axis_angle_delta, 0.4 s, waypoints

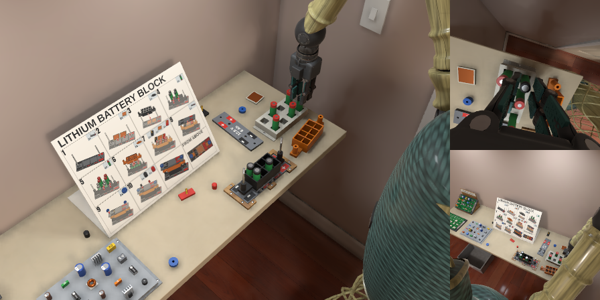R 510 -463 938, -1 0 -100, -94 33 1, 26. Camera 238 683 1964, 28 -60 -75, -91 -42 0

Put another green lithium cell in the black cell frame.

position: 0.0 0.0 -0.2; rotation: -0.41 -0.90 -0.16 0.1
